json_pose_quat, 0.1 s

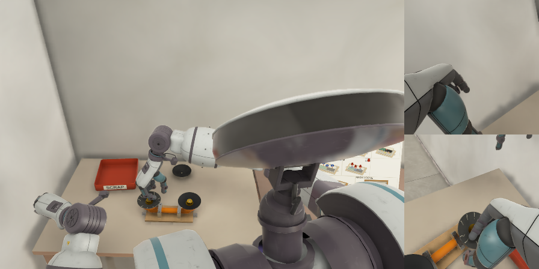R 693 92 107, 3 -34 -94, -10 93 -34, 12, tips 21 34 153, 24 80 154, 9 54 88. L 620 455 193, 46 20 -86, -50 -74 -44, 72, tips 21 5 153, 22 -121 154, 8 -54 93. Base. Camera -144 243 980, 77 -30 -57, -34 -94 4
{"right": {"position": [0.693, 0.092, 0.107], "rotation": [0.007, -0.052, 0.983, -0.174], "gripper": 0.012, "thumb": [0.021, 0.034, 0.153], "index": [0.024, 0.080, 0.154], "middle": [0.009, 0.054, 0.088]}, "left": {"position": [0.620, 0.455, 0.193], "rotation": [0.177, -0.914, 0.311, -0.192], "gripper": 0.072, "thumb": [0.021, 0.005, 0.153], "index": [0.022, -0.121, 0.154], "middle": [0.008, -0.054, 0.093]}, "base": [0.000, 0.000, 0.000]}

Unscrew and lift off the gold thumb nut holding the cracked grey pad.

{"right": {"position": [0.709, 0.107, 0.106], "rotation": [0.007, -0.049, 0.983, -0.174], "gripper": 0.013, "index": [0.022, 0.080, 0.154], "middle": [0.009, 0.054, 0.089]}, "left": {"position": [0.621, 0.455, 0.191], "rotation": [0.176, -0.914, 0.310, -0.192]}}
